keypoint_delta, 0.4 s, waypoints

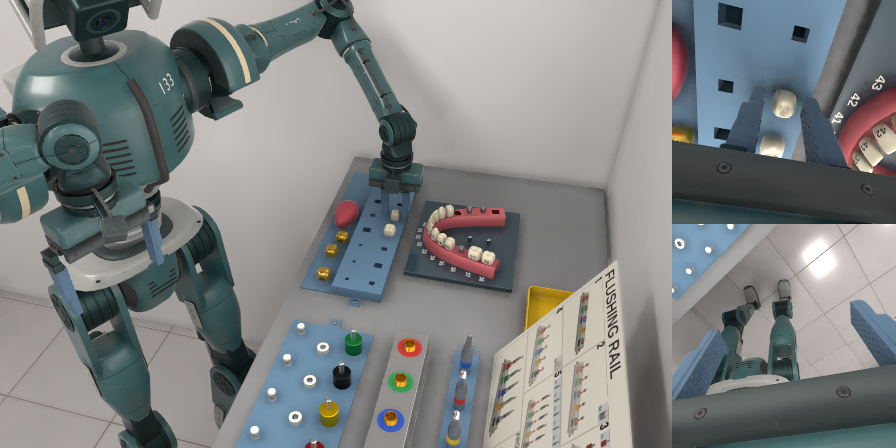R -295 553 606, 0 100 0, -67 0 -75, 110. L 109 877 1167, 0 100 0, 96 0 -28, 32. Base. Camera 923, -2 62 79, 100 3 0

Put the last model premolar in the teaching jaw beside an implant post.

R500499500 L500506500500500500500500500
